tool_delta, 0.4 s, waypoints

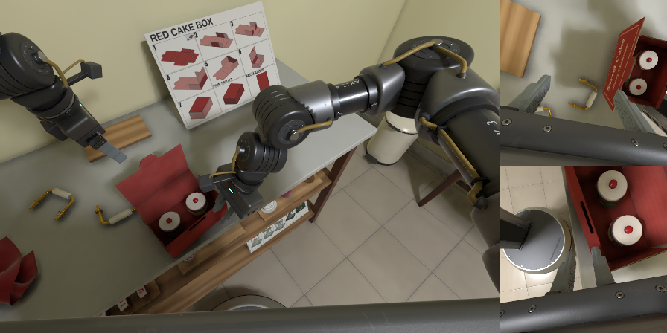R -67 518 238, -42 90 -16, -60 -14 79, 25. L -313 386 344, 10 98 20, 71 7 -70, 95. Base. Camera 587, 0 81 59, 100 0 0

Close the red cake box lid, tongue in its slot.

R491502500501500502499 L511497503500500501500 B495500512
